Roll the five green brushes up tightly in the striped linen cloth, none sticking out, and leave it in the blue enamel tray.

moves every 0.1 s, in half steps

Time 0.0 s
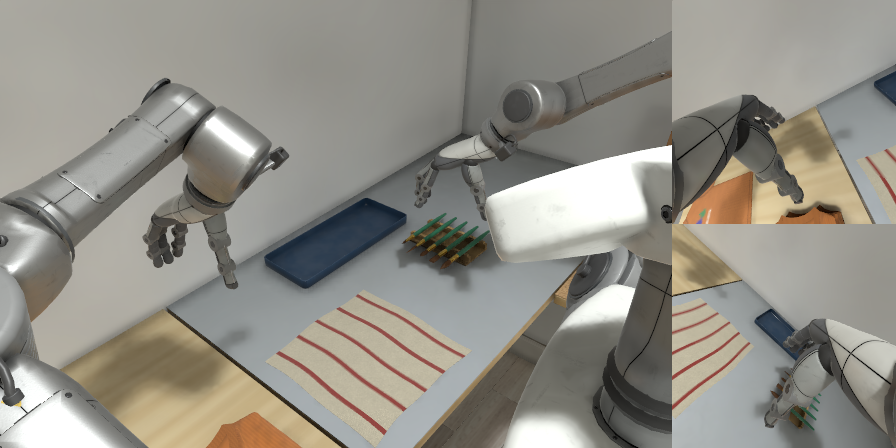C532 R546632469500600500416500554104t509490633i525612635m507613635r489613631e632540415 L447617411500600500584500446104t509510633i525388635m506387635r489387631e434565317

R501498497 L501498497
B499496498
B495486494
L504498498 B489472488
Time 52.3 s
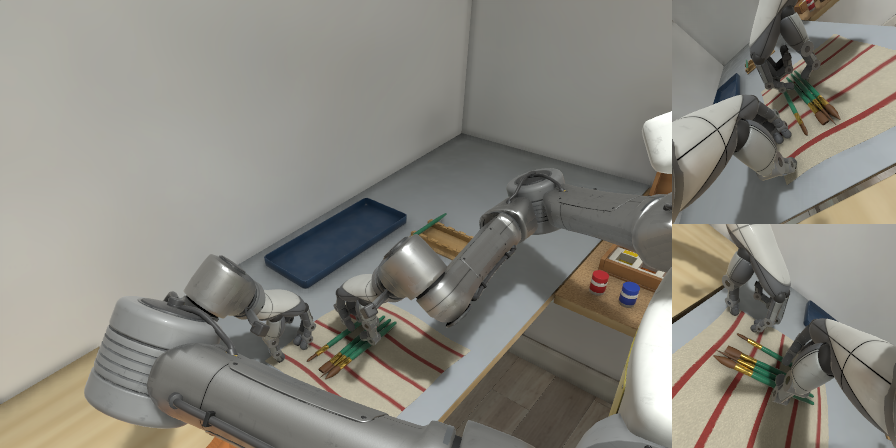C532 R502677440500600500434500575007t517534622i518568624m507547579r489543571e589633476 L471683435500600500431500427031t515473634i526425635m508426635r489457571e456594343

R535460565504498505500e569462530 Lt500500501i500500501
R546478587505498507500e593462531
R549490594507498506500e601466526 Lt500501500
R549498594507498506500e602472517 Lm500501500
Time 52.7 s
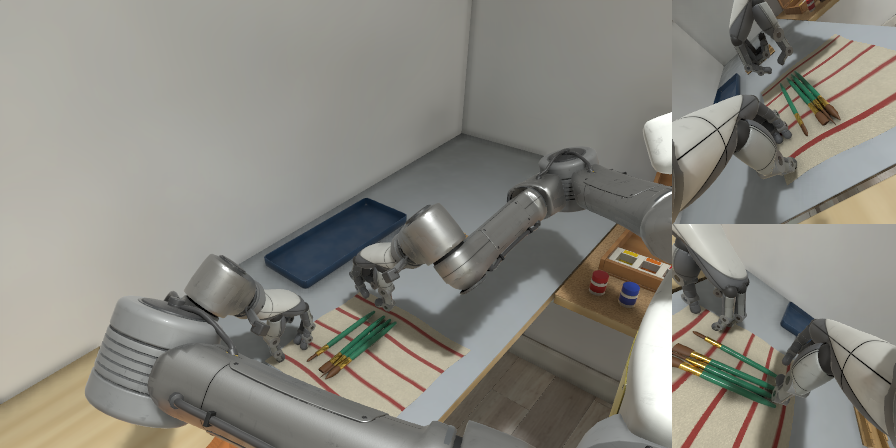C532 R511672456496600504433494574007t517534622i518568624m506547579r489543571e606625482 L471683435500600500431500427032t515473635i525426636m507425635r489457571e456594343

R549498594507496506500e599472509
R549500594507496506500e595470505
R549498594507498506500
R549498593507498506500
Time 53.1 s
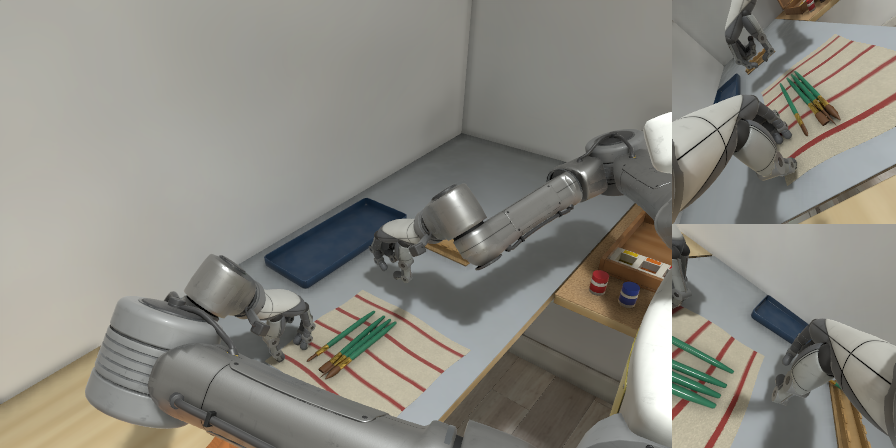C532 R521672477492599508432488572007t517534622i518568624m506547579r489543571e627618483 L471683435500600500431500427031t515474634i525426636m507426635r489457571e456594343

R549498593507498508500 Li501499500
R549498594507498508500
R549498594507498506500e560468488 Li500498499
R549496593507498506500e556464488
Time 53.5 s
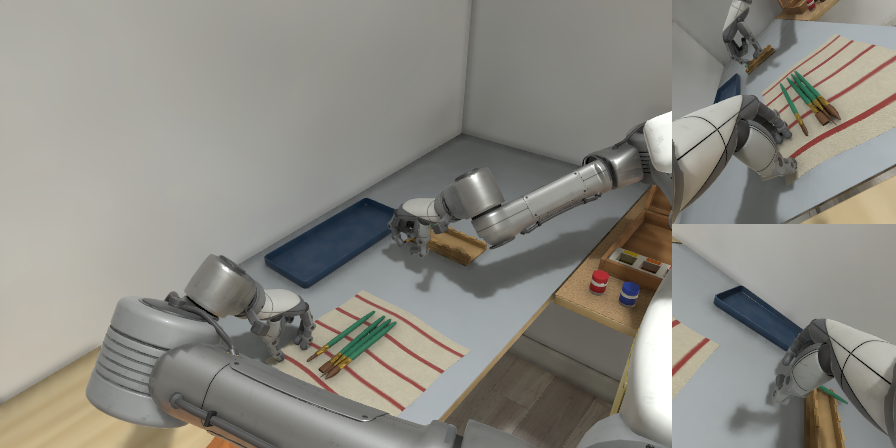C532 R529672495488598512431483570007t517534622i518568624m506547579r489543571e643612481 L471683435500600500431500427031t515474634i526426636m507426635r489457571e456594343

R549498593507498508500 Li500498500
R549498593507498508500
R546498591507496506500 Li500501500
R541502578507498506500 Lm500499500
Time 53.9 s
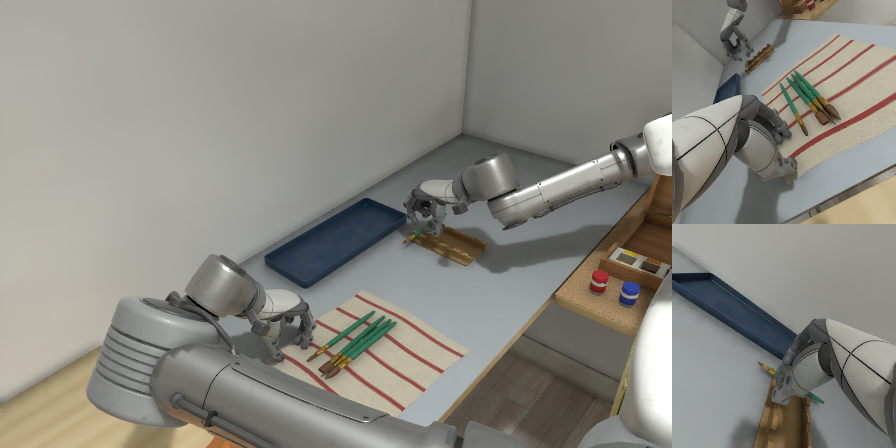C532 R541672518482597517430476568007t517534622i518568624m506547579r489543571e653606478 L471683435500600500431500427032t515473634i526425635m507426635r489457571e456594343

R534506562506498504500
R521506537503500503500 Li500500501
R509502516
hold
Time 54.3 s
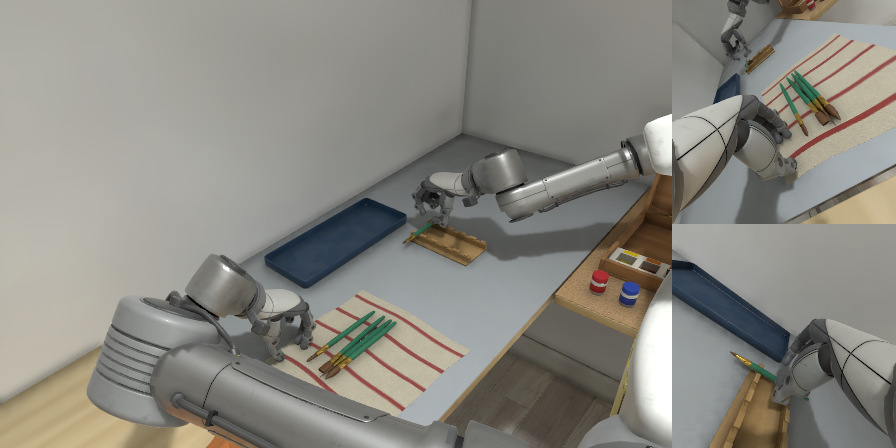C532 R545673527480596519431473567007t517534622i518568624m506547579r489543571e655607477 L471683435500600500431500427032t515474634i526426636m507425635r489457571e456594343

hold
hold
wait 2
R498496496
Li500499500
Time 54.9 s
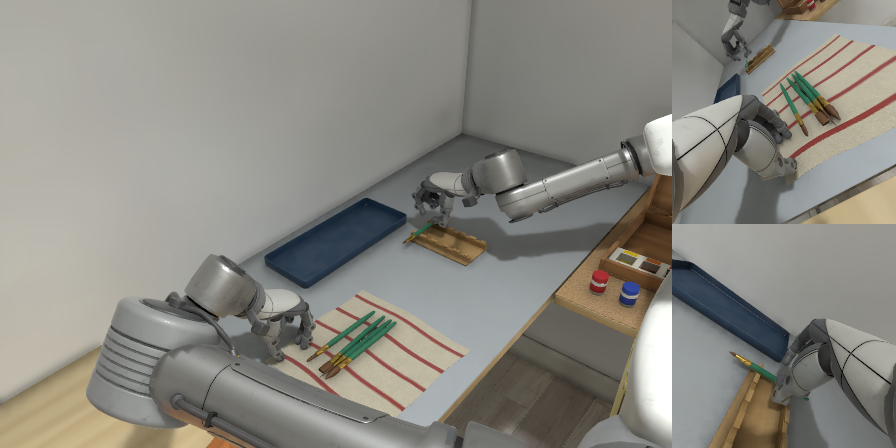C532 R545673527480596519431472567007t517534622i518568624m506547579r489543571e655607477 L471683435500600500431500427032t515474634i526426636m507425635r489457571e456594342

hold
R500498496
hold
R499502498
R494516496502498499500
R487532495
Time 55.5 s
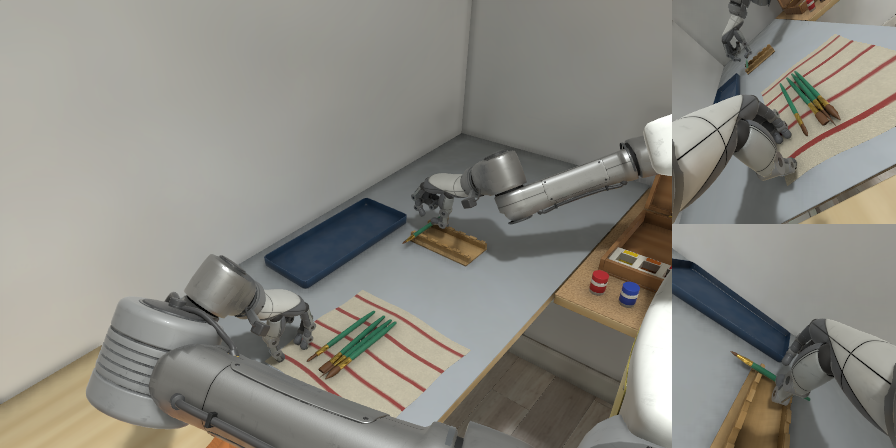C532 R545674527480596519430472566007t517534622i518568624m506547579r489543571e655608477 L471683435500600500431500427032t515474634i525425635m507425635r489457571e456594342

R488538498
R492534501e481524506
R496518500e488514503
hold
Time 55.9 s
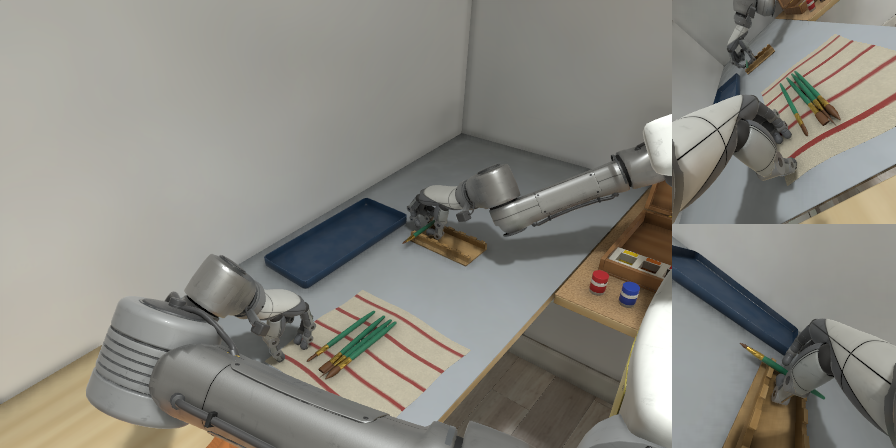C532 R542681527480596519430472566007t517534622i518568624m506547579r489543571e652613478 L471683435500600500431500427032t515474634i525426635m507425635r489457571e456594342

R501498497
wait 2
Li501499500
Rt501504500i501496500
Rt501505500i501495500
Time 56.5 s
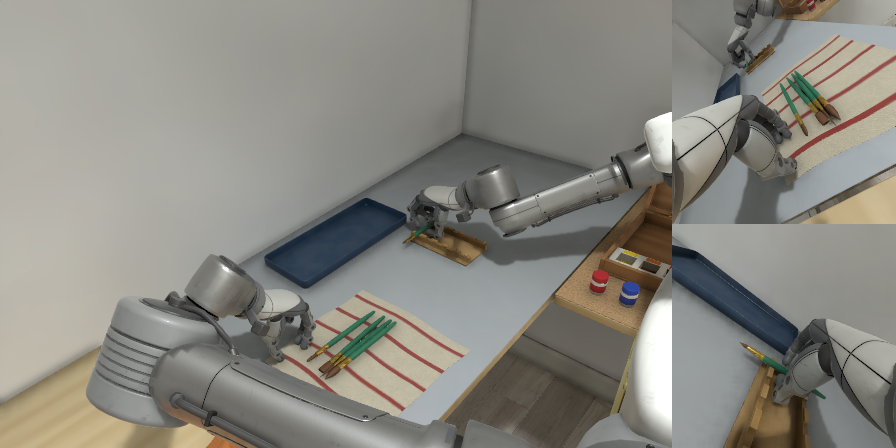C532 R543681527480596519430472566007t517534622i518568624m506547579r489543571e652613478 L471683435500600500431500427032t515473634i526425635m507425635r489457571e456594343

Rt501505500i501494500
Rt501505500i500494500
Rt501505500i500494500 Li500499500
Rt501502500i500499499
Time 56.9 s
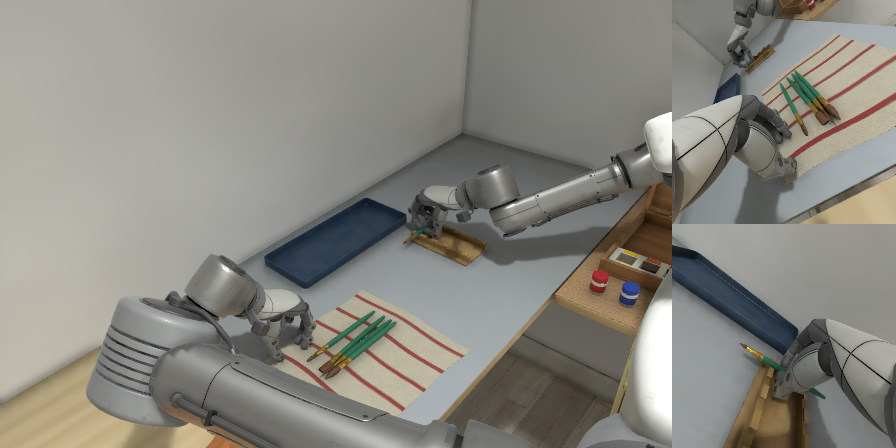C532 R543681527480596519430472566000t518540623i519562625m506547579r489543571e652613478 L471683435500600500431500427032t515473634i526425635m507425635r489457571e456594343

Rt500503499i501496498
Rt500504498i501494496m500500497r500500497
R498484494t500504498 Lm500501500
R495458489t501505498i501494497m501500496r500500497
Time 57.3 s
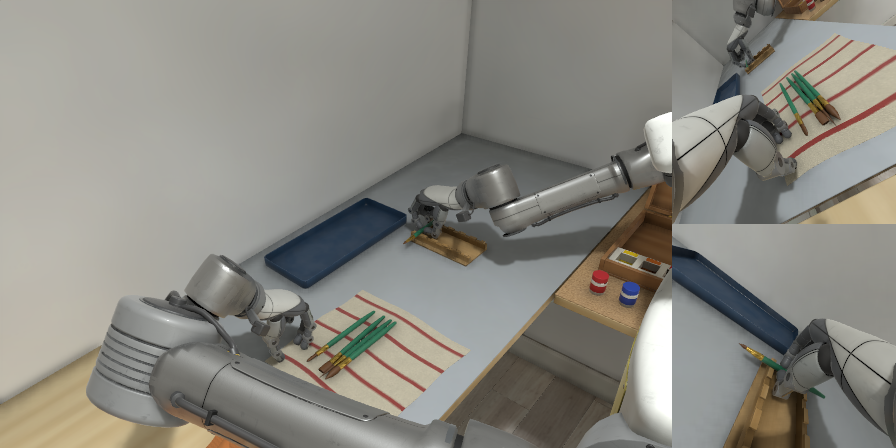C532 R543681527480596519430472566000t518541622i519561624m506547578r489543570e652613478 L471683435500600500431500427032t515473634i526425635m507425635r489457571e456594343

R486444467497500499500t500505498m500500497r500500497 Lt500499500i499500501
R470454432493502494500t500505498i500496499m500500497r500500497 Lm500500501
R460474406492504490500t500505498i500496499m500500497r500500497
R452490394492504490500m500500497r500501497e457506516
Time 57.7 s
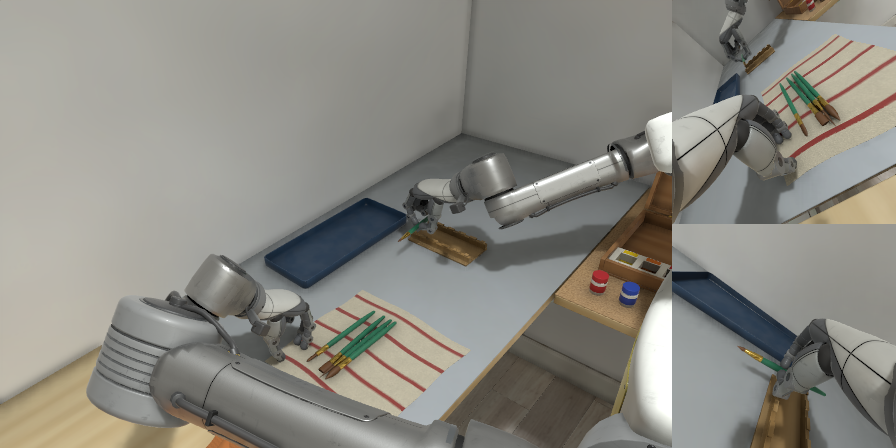C532 R537672515483597516430477568000t518541622i519560624m507547573r489543565e650608479 L471683435500600500431500427031t515473634i525426636m507426636r489457571e456594343

R452496392492504490500 Lt500501500i500499500
R452498392490504491500m500501498r500501498
R452498392490504491500 Lm500499500
R452498392490504491500t500506498m500501498r500501499 Li501499500
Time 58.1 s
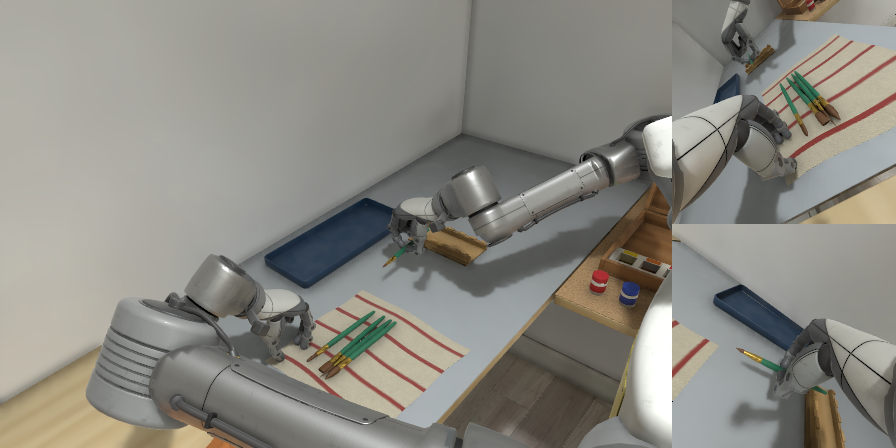C532 R528672492490599510432485571000t518541622i519560624m507548571r489545563e638613482 L471683435500600500431500428031t515474634i525426636m507426635r489457571e456594342

R452498392492504490500
R452498394492504490500e405528506
R451498395490502491500e399522502
R448498394490502491500
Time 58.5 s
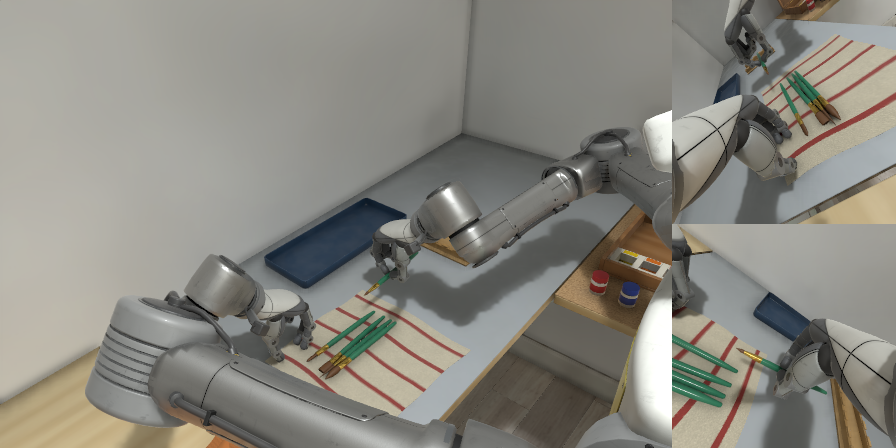C532 R519671473495600505433493574000t518541622i519561624m507548569r489545562e620619484 L471683435500600500431500427032t515474634i526425635m507425635r489457571e456594343

R443500398493504492500
R435498404496502495500
R430508414e388528474 Lm501499500
R434528423e401532469
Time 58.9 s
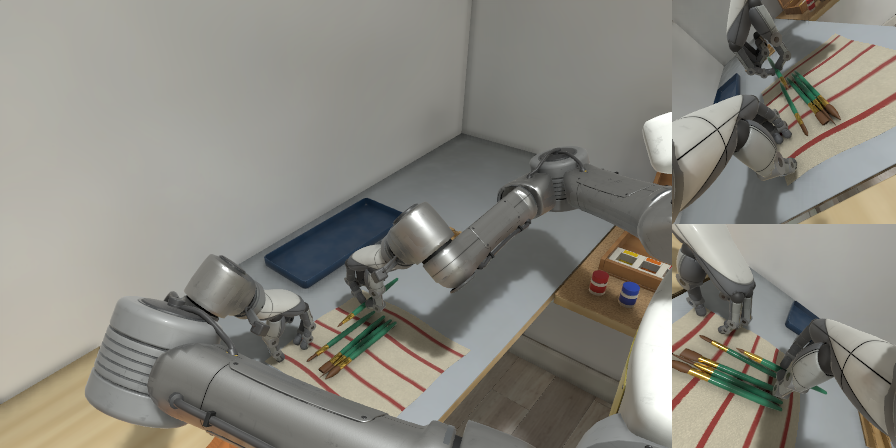C532 R505673450500600500434500575000t518541622i519561624m507548569r489545562e596626480 L471683435500600500431500427032t515474634i526425635m507425635r489457571e456594343

R451542444
R475550471
R494542491
R501522497 Lm499500500
